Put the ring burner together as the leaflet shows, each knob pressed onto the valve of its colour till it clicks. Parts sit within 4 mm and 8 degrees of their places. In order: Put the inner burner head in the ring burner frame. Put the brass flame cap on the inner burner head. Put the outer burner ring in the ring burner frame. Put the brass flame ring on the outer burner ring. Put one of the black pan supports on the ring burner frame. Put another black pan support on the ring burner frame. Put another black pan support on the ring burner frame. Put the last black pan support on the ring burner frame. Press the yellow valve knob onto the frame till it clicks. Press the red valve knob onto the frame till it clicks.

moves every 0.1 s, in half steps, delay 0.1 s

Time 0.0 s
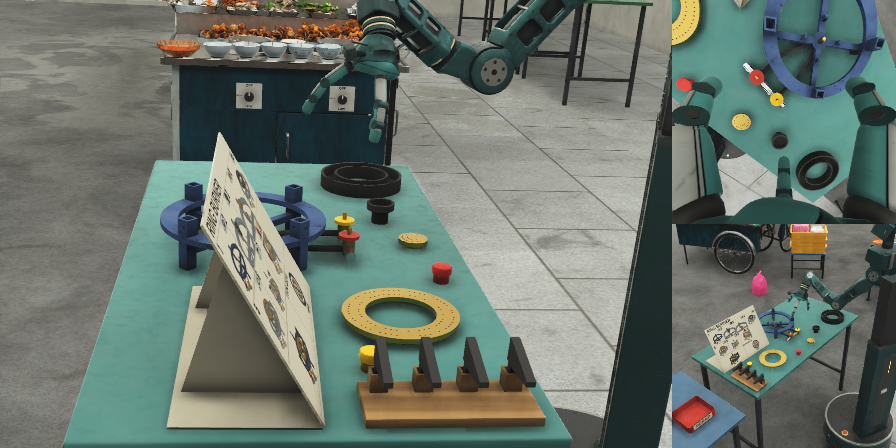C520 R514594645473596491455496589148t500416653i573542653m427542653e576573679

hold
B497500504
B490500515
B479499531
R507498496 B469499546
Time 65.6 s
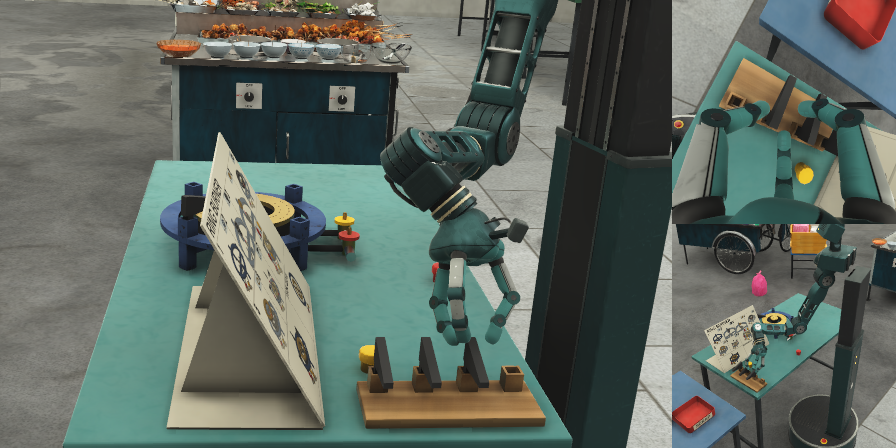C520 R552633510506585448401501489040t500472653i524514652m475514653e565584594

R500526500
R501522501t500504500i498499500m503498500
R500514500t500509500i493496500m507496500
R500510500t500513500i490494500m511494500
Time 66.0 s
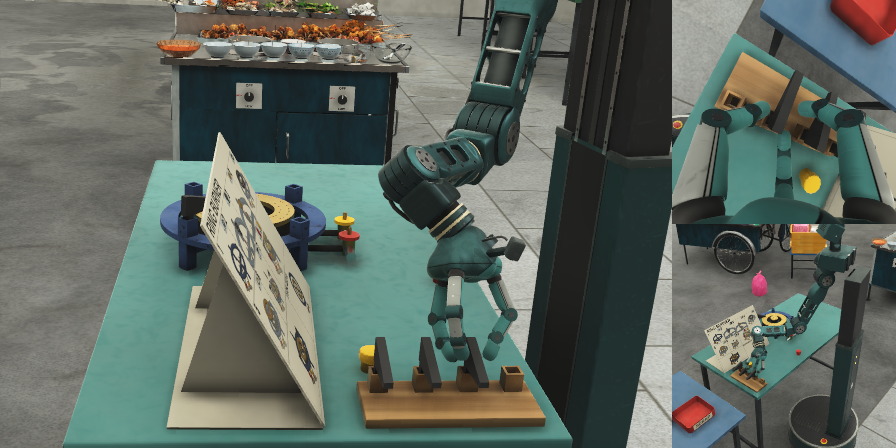C520 R552637510506586449401501489031t500477653i521512653m479512653e565584594

Rt500513500i489494500m511494500
Rt500506500i491495500m507496500
Rt500499499m503499499
Rt500507497i496497497m505497497
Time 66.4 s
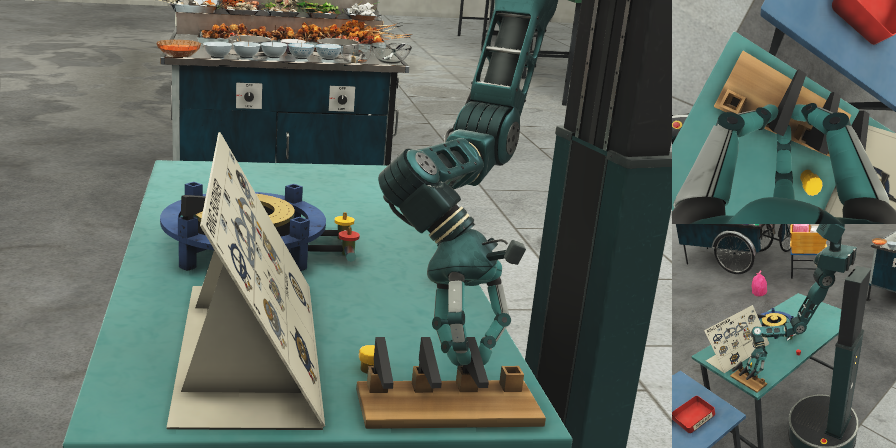C520 R552637510506585448401501489017t500482654i513508654m486508653e565584594

Rt500514494i489493493m513492493
Rt500521490i483490488m519489488
Rt500522489i481489487m520488487
Ri483490489m517489489
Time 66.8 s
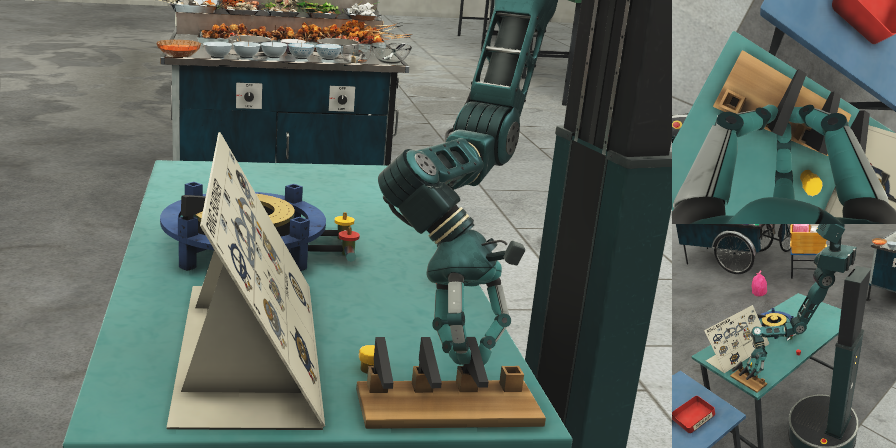C520 R552637510506586449401501489009t500483654i509505650m491505651e565584594

R500496500t500522489i485491490m515490490
R500484500i484491489m517490488
R500468500
R500456500
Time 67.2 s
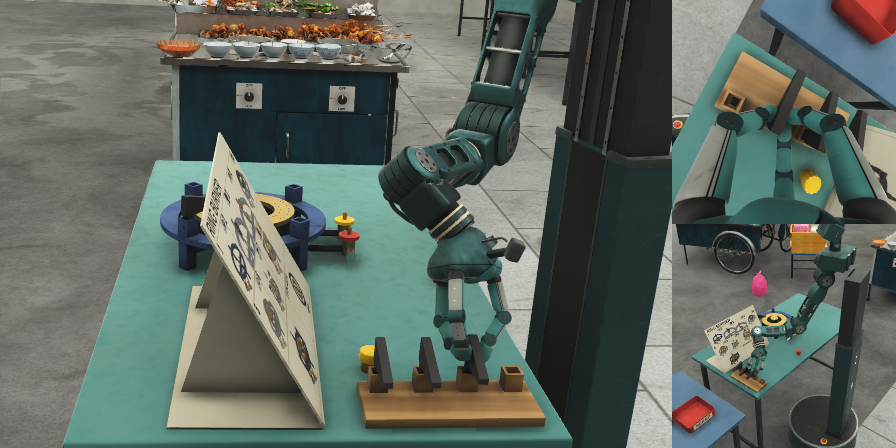C520 R552634510506586449401501489008t500482654i508505650m492505650e565584594

R496450507499504501500
R481454530496516499500
R467464558492530494500
R456476583487542493500
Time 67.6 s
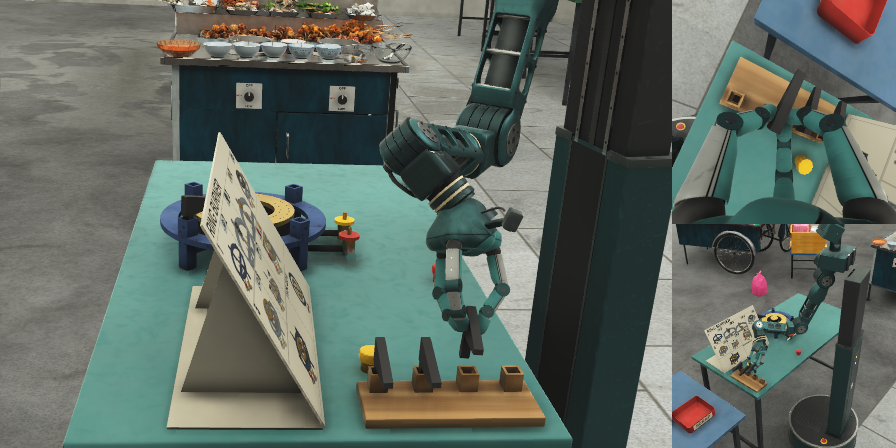C520 R548625515501584446400502500008t500482654i508505650m492504650e567587600

R450484597486550494500
R450488606486556494500m515491490
R451488604486558497500
R450490600489558500500
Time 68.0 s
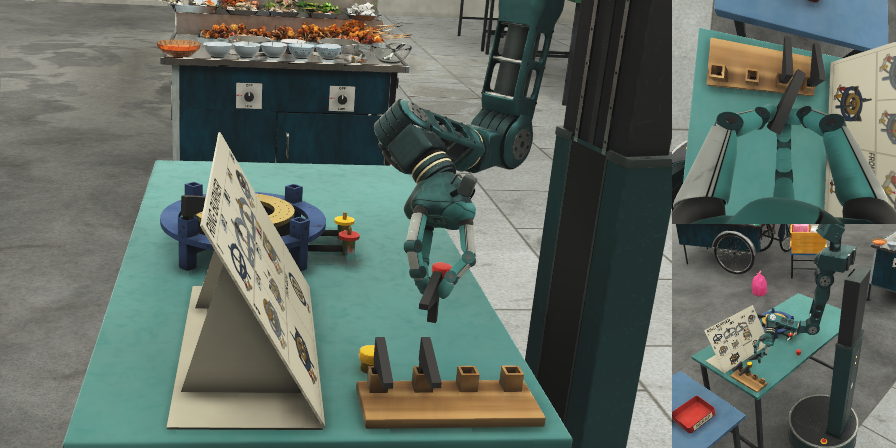C520 R536622539480578441409508541008t500482654i508505650m492504650e579592620

R449492596492558503500
R446492596494560503500
R443492596497562503500
R440490593500562500500
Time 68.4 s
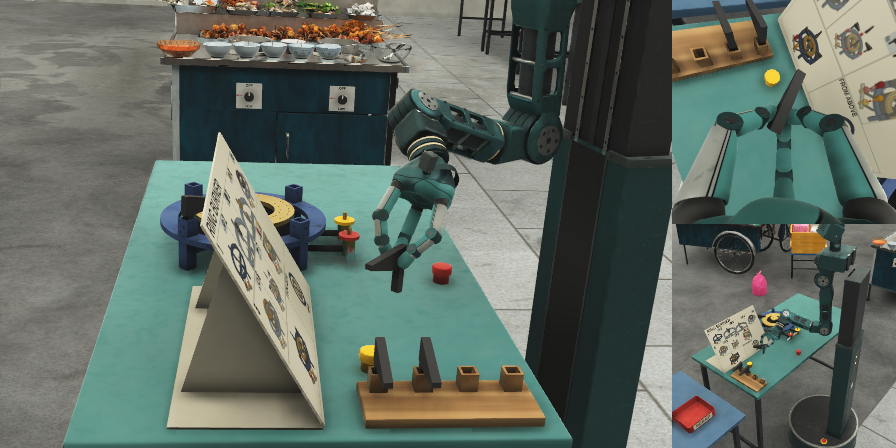C520 R525620559456576452435509575008t500482654i508504650m492504650e594592631

R440490593501562499500
R442488592503562497500
R443486590503562494500i486491490m514490490
R443486590503564494500i486491490m514490490
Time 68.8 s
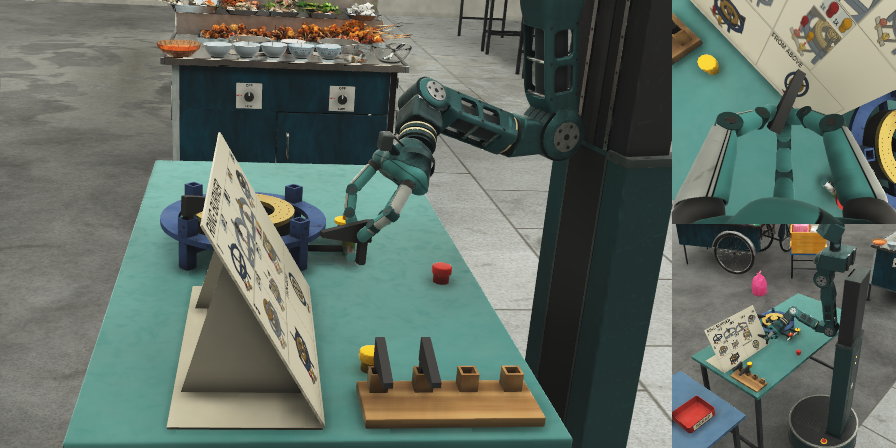C520 R514618576444578472468510594008t500482654i508504650m492504650e601591631

R444488592503564494500i486490490m514490490
R444488592503566494500i486490490m514490490
R444486589504566496500i486490490m514490490
R447488586504566499500i485491489m516491489
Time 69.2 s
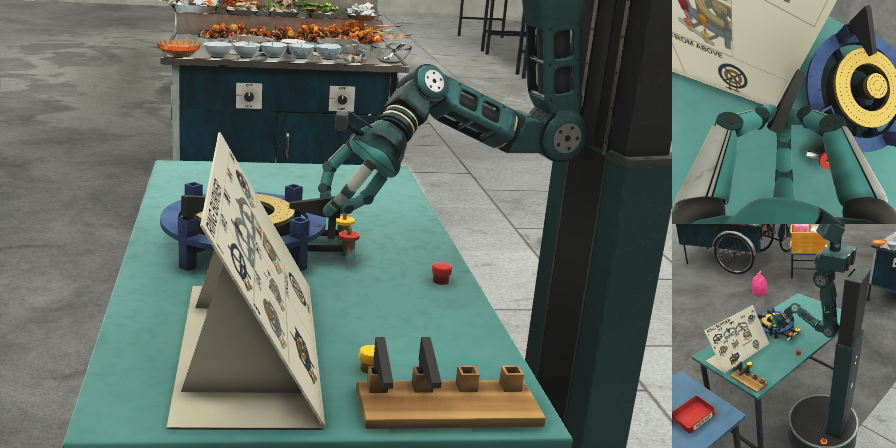C520 R503615596441581501513509599007t500482654i508504650m492504650e600591629

R450490580503562500500
R457496571503554500500
R466500556501546499500
R476502541500534500500
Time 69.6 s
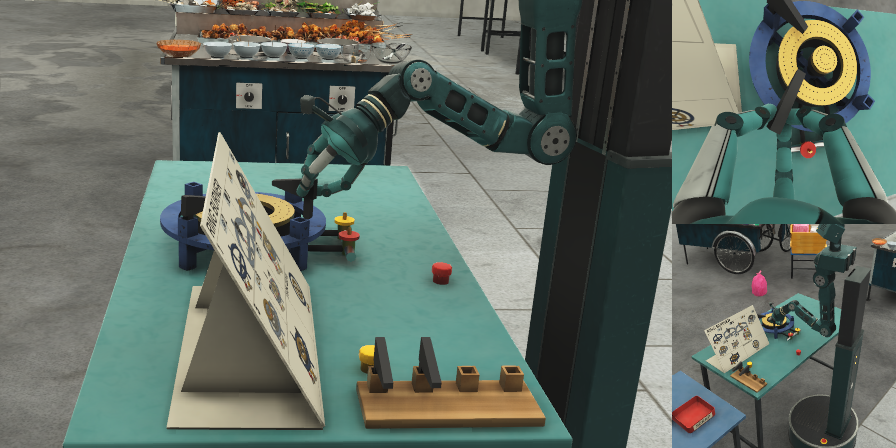C520 R494615613448582525553508584007t500482654i508504650m493504650e595592628

R484502527501522501500
R493502513501510501500
hold
hold
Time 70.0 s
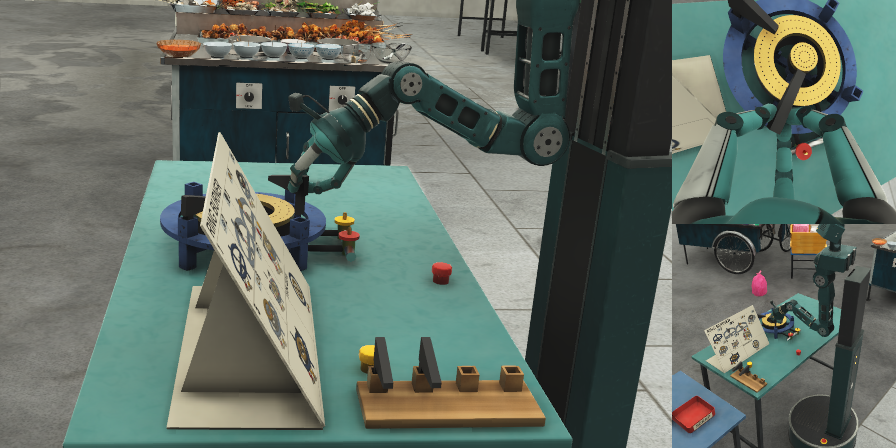C520 R493615615449581529559508581007t500482654i508504650m493504650e593592627

R500498500
R500500500
R500506500503502497500
R501512499504504496500
R501514499
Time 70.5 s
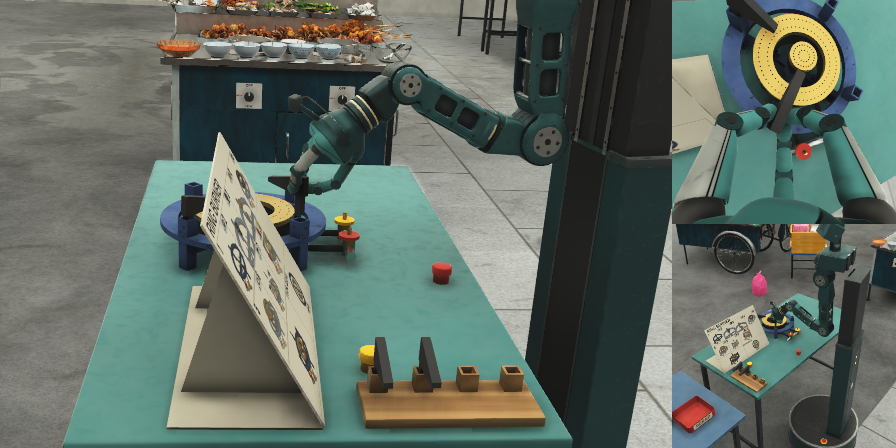C520 R493617615451582531560505580007t500482654i508504650m493504650e592592627

R501518499
R503522500
R503526500
R501526501
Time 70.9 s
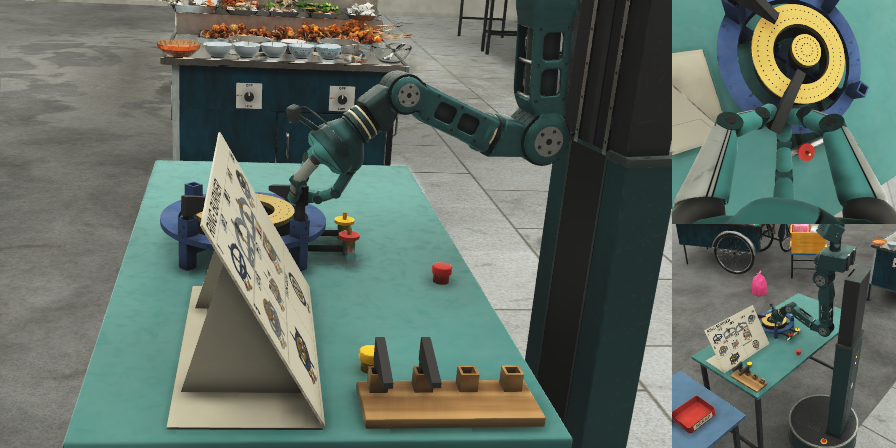C520 R493621615451582531560505580007t500482654i508504650m493504650e594592628

R500524500
R500518500
R500512500
hold
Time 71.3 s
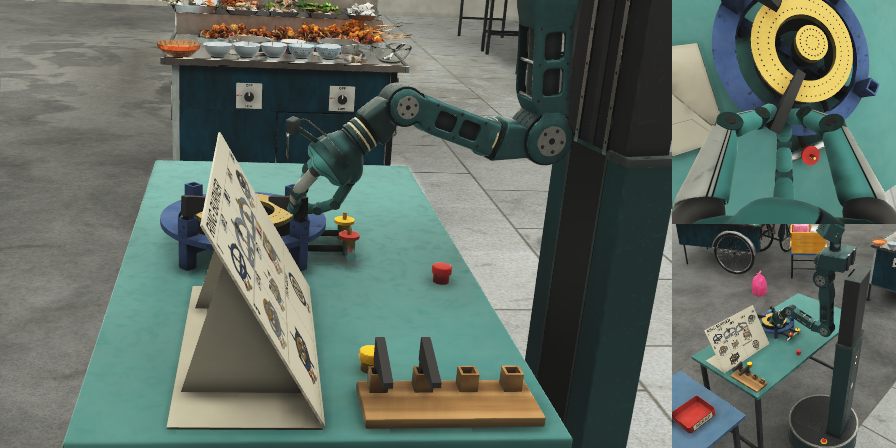C520 R493625615451582531560505580007t500482654i508504650m493504650e595592628

hold
hold
R500500500t500512495i492495495m508495495
Rt500501500i499500500m501500500
Rt500499500i501501500m499501500
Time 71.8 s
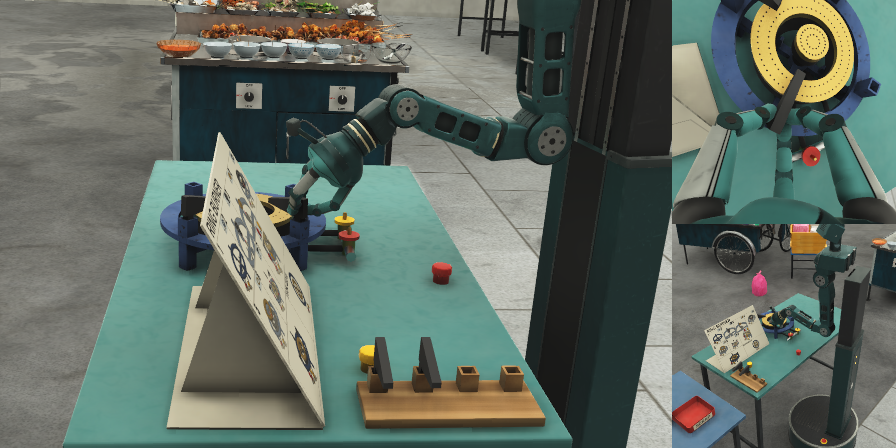C520 R493625615451582531560505580008t500481655i508504650m493504650e595592628

Rt500499499i502501500m498501500
Rt500499499i502501500m498501500
Rt500498499i503502500m497502500
Rt500494499i509505501m490506501
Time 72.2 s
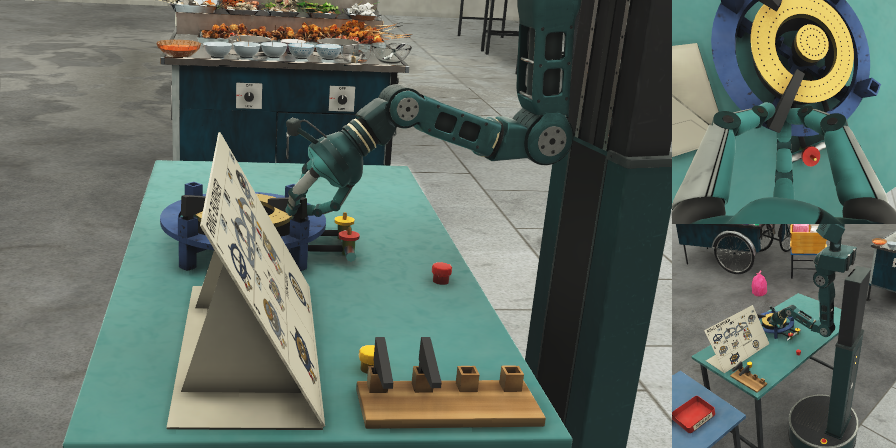C520 R493625615451582531560505580013t500478654i510506650m491505650e595592628

Rt500495499i510506502m488507502
Rt500498499m491505502
Rt500501499i505503501
Rt500502499
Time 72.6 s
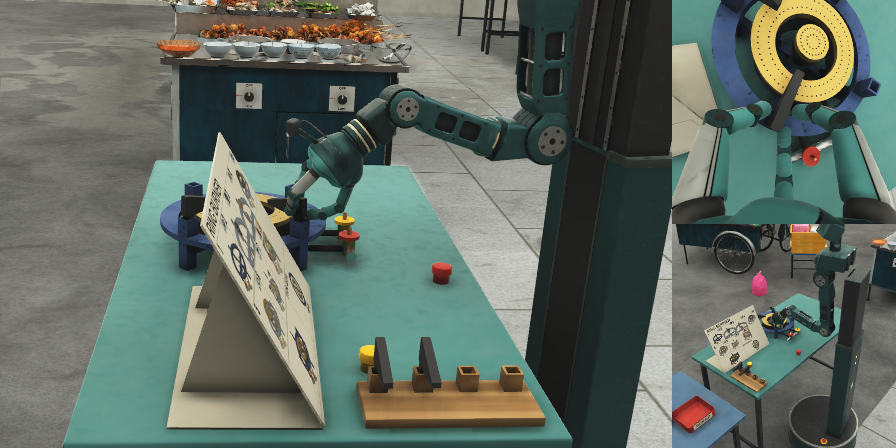C520 R493625615451582531560505580031t500474653i519511652m480511652e595592628

Ri502501501
hold
hold
R501484499503496500500
R506470494508492500500t500497500i502501500m497502500
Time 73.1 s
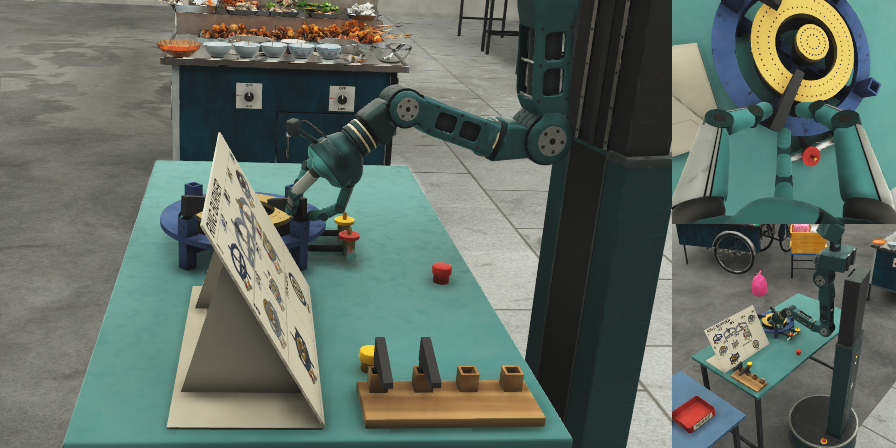C520 R493624615451581531559505580032t500475652i521512653m480512652e595592628

R510470484521476502500i503502500m496502500
R517480475534458503500t500497500
R520488466542446506500
R520490460547440507500
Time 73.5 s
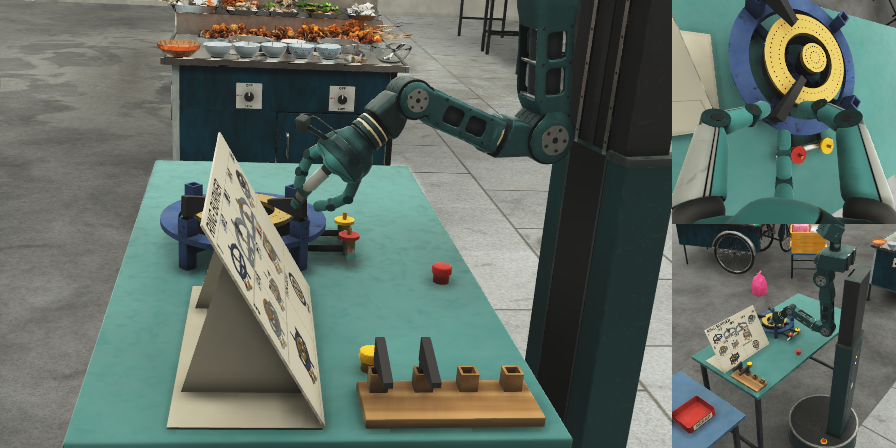C520 R497619610438571534532483593039t500472652i524514653m476514652e597591630

R520494458548438509500
R517496455547436510500
R519500451545436509500
R519500448545436509500
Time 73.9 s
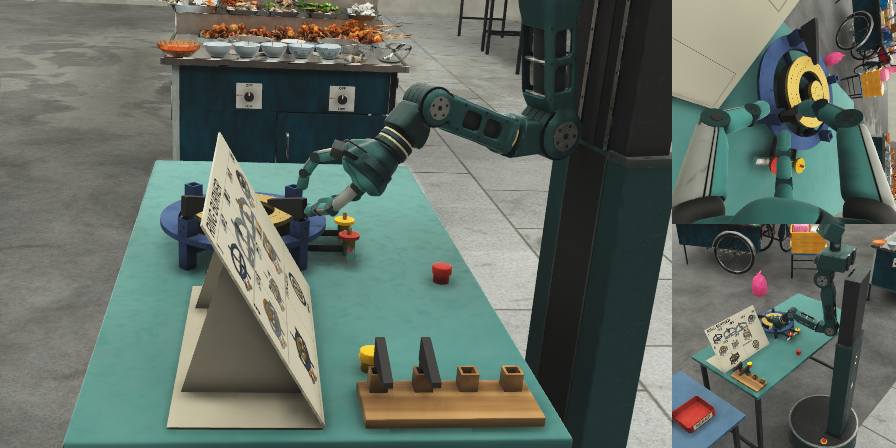C520 R499618601423558525497456590040t500472652i524514653m476514652e600591634

R519502445544436510500
R519504445542436512500
R520506444542436512500
R521508442542434512500
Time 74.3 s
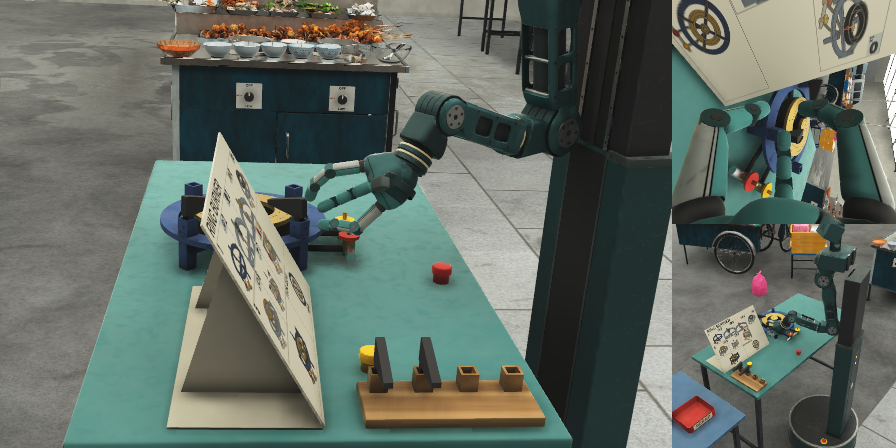C520 R504618587411546500462427557040t500472652i524514653m476514652e600590637

R520510441542434512500
R519512439544434513500
R517514438544436513500
R517516438542436512500
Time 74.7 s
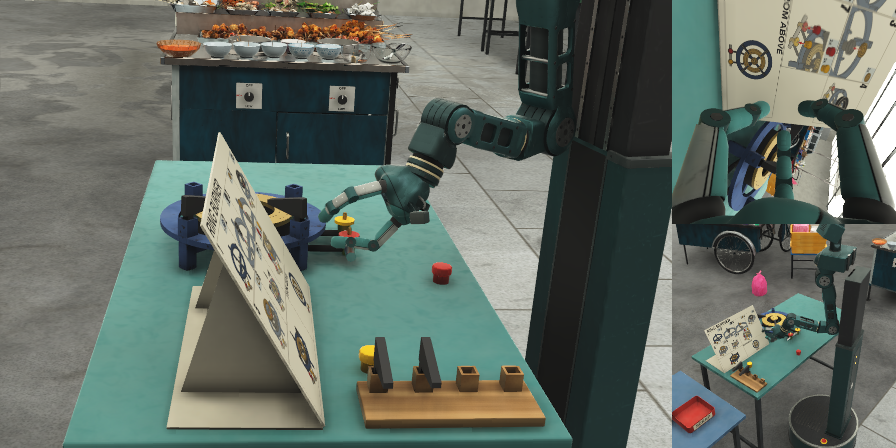C520 R507621575413542475453413517040t500472652i524514653m476514652e597591637

R516516436542436512500
R516514436541434513500
R517512435541434513500
R519510436541434513500
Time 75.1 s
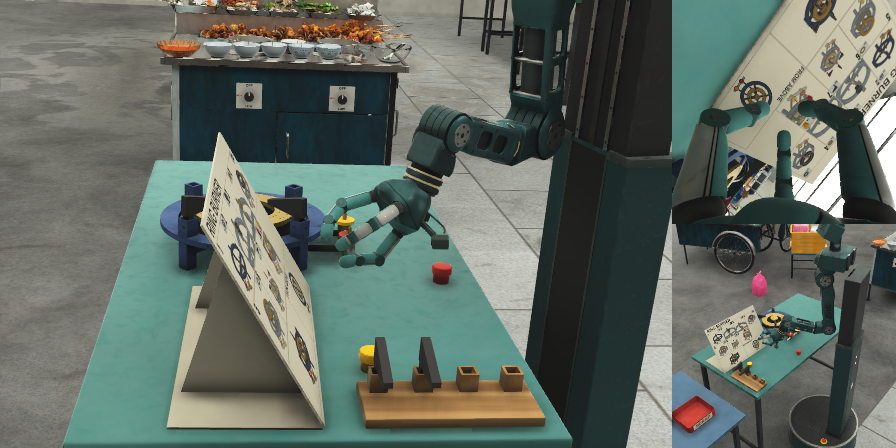C520 R511624562426546451464411470040t500472652i524514653m476514652e591592633

R519508436542434514500
R519508436542436514500
R520506438541436513500
R521504439541434513500
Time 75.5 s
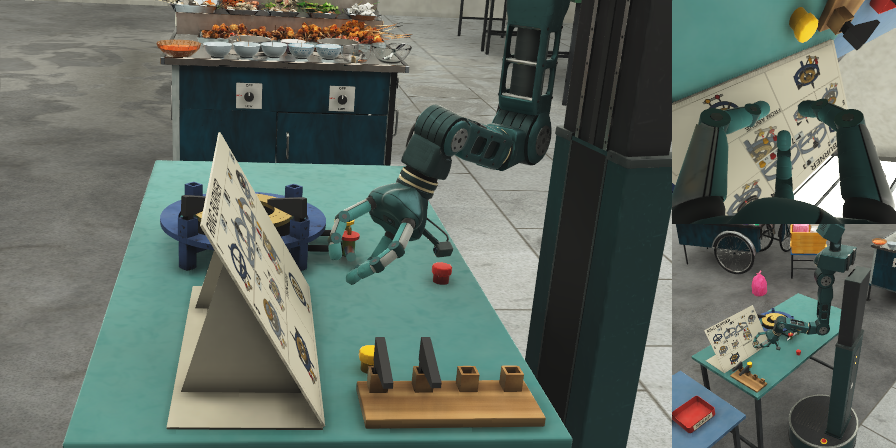C520 R516626546451559436500426432040t500472652i524514653m476514652e584592625

R524504439542434512500
R524504439542434512500
R526502441541434510500
R527500442542434509500
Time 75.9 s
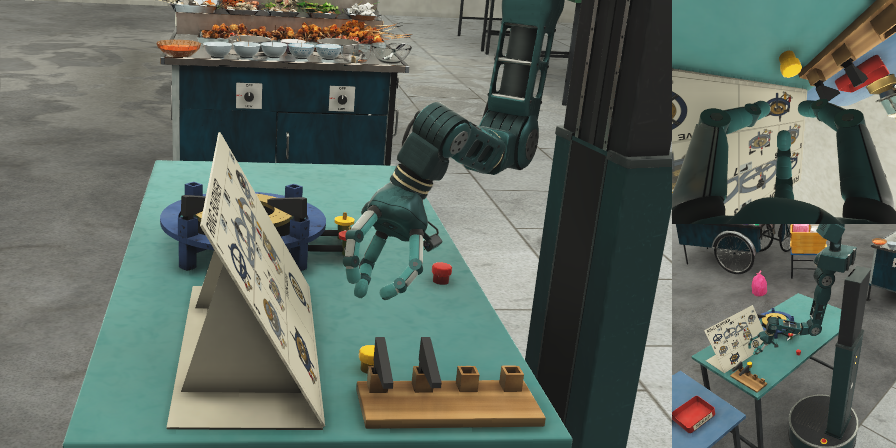C520 R522627534477576439540450423040t500472652i524514653m476514652e576591612

R530500442542434509500
R531498444542434509500
R533496445542432509500
R533494445542432509500
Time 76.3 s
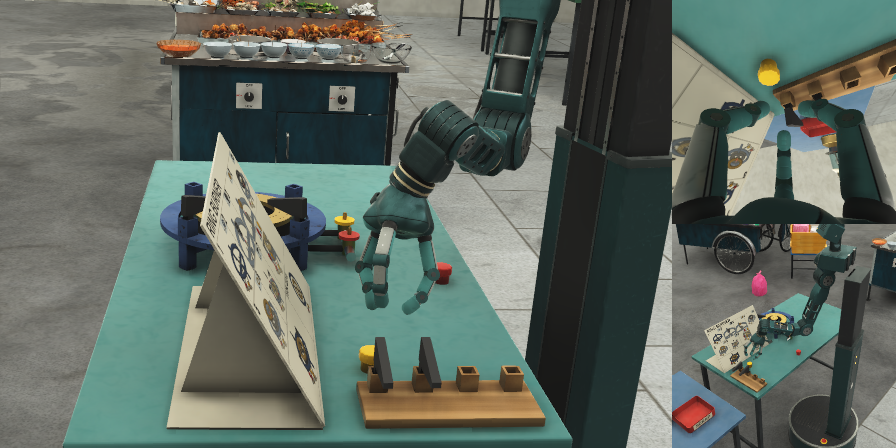C520 R529627523497591459576476440040t500472652i524514653m476514652e571587597

R533494445541432507500
R534492446541434507500
R534492449540434509500
R533492451538436510500
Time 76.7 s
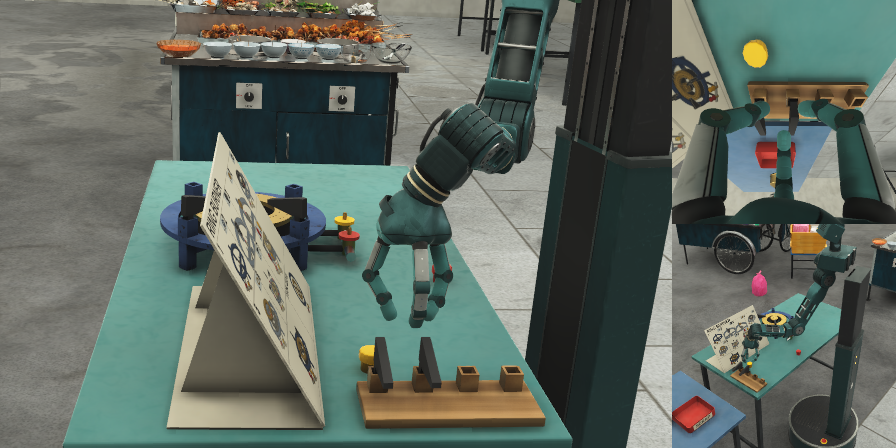C520 R535626514504599484596492472040t500472652i524514653m476514652e570578580

R528494458531444509500
R523496466524454507500
R517500477517466506500
R511500486510478504500
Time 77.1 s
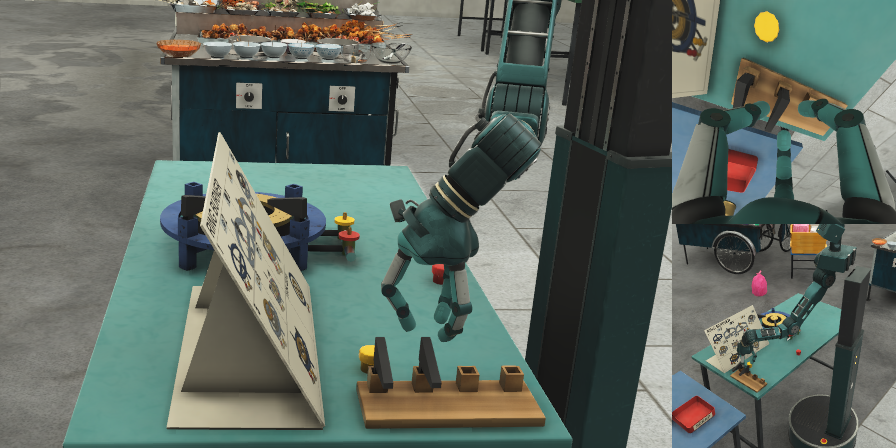C520 R540625507500600506600499508040t500472652i524514653m476514652e572571570

R506500494504490501500
R501500499
hold
hold
R497518500499500501500
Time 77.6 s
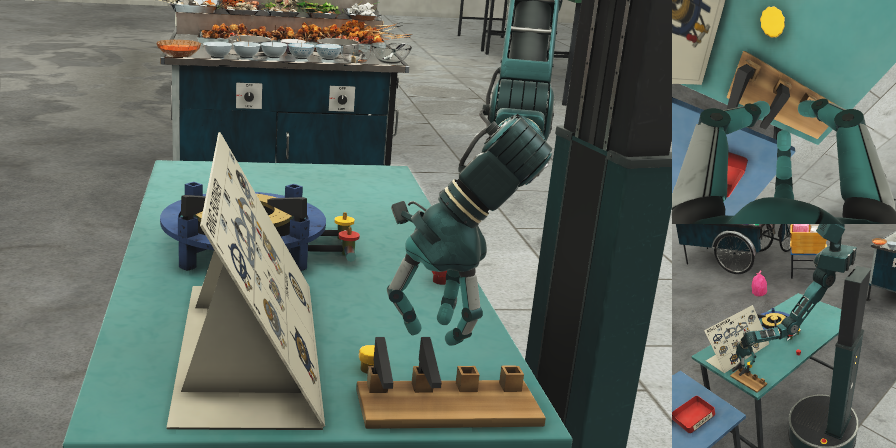C520 R541625506500600507599500510040t500472652i524514653m476514652e572570569

R496536499
R496542499
R497532497
R499526499
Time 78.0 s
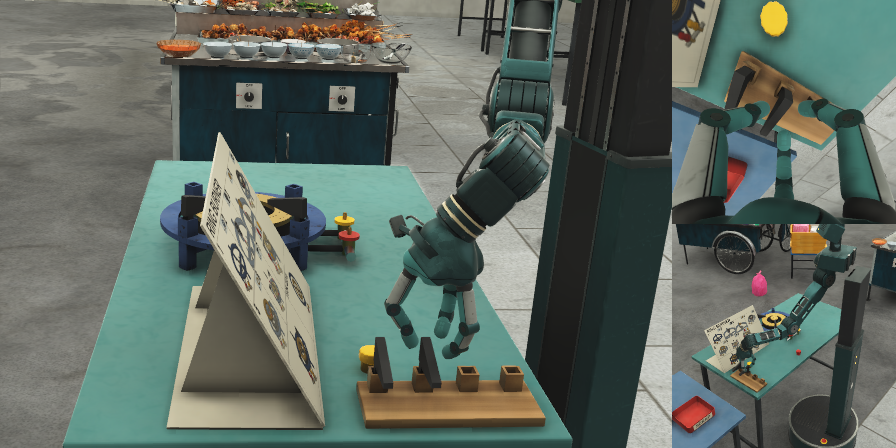C520 R540633506499600507599500510040t500472652i524514653m476514652e572569568

R500522500t500503500i497498500m502499500
R501516501t500508500i492495500m507496500
R500510500t500512500i489494500m510494500
R500504500t500512500i489493499m510494500
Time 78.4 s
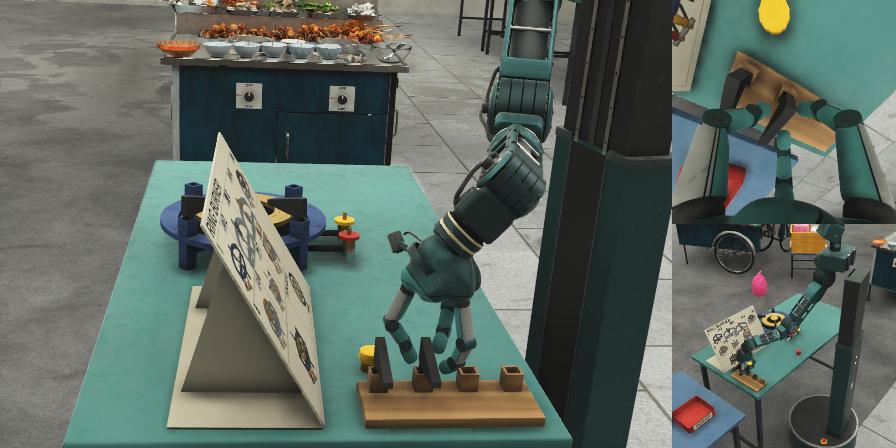C520 R540636506499600507599500510030t500477652i520512653m479512652e572569568

Rt500505500i494497499m509495500
Rt500499500i499499500m505497500
Rt500503499i498499499m502499499
Rt500511496i490494495m508495495
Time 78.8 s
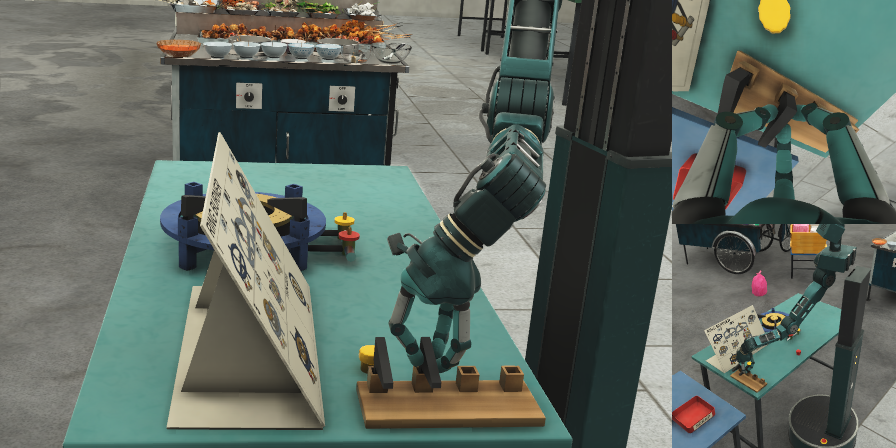C520 R540636506499600506599500510017t500481653i514508653m487508653e572569568

Rt500518492i482489489m515491490
Rt500520489i479487486m520488486
Rt500520489i482489488m518489488
R500496500i486491491m514491491
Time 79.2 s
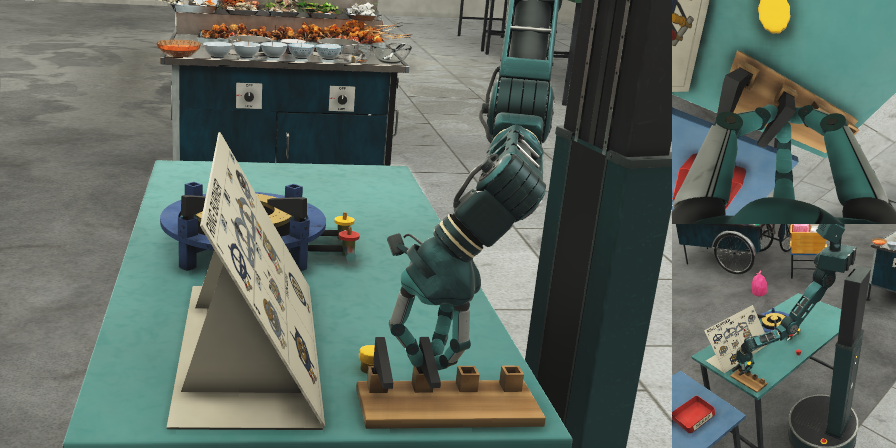C520 R540636506499600506599500510008t500482653i508505650m492505650e572569568

R500484500i488491492m511492492
R500468500i489491492m511492493
R499454501i489491492m510492493
R496444501497502497500i489490492m510491493
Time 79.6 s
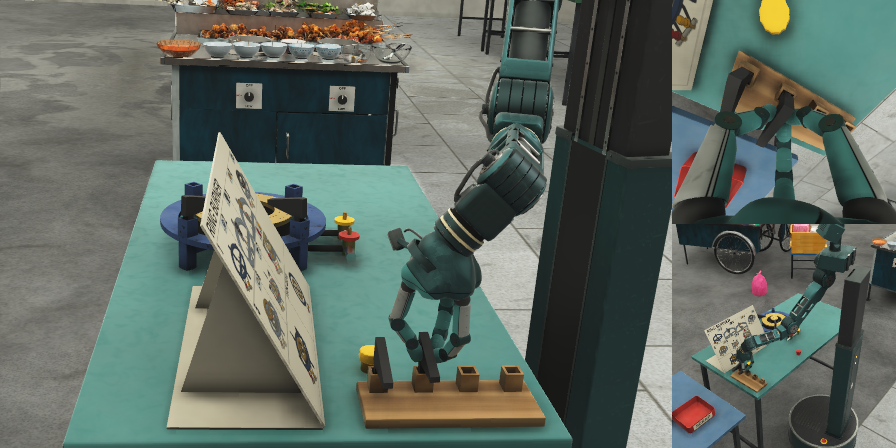C520 R540631506499600506599500510008t500482653i508504650m492504650e572570569

R480436508492512491500i490490492m510491493
R460430514483524486500t500522488i490489492m509490492
R440432522473536479500i490489492m509490492
R428438529468546473500i491489492m508490493
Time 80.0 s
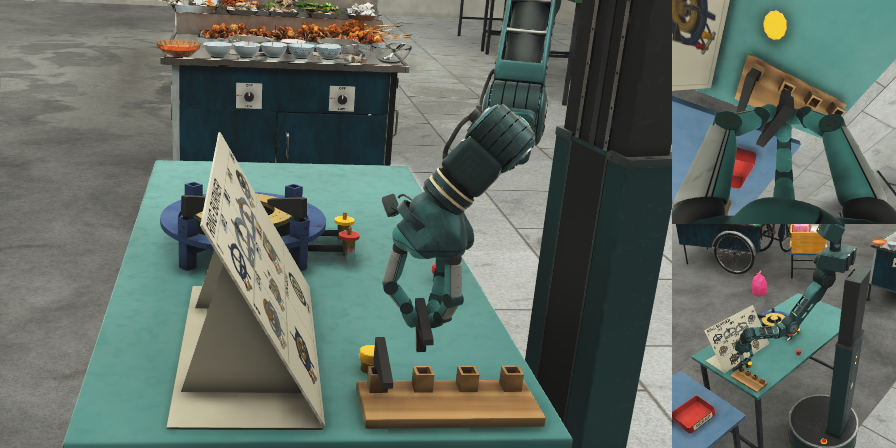C520 R533618508508599494600491496007t500482653i508504650m492504650e566572572

R419442535463550472500i491488492m508489493
R418446536462550473500t500523488i492488492m508489493
R421448539461550474500i492488493m507489493
R423446542461550474500i492487493m507489494
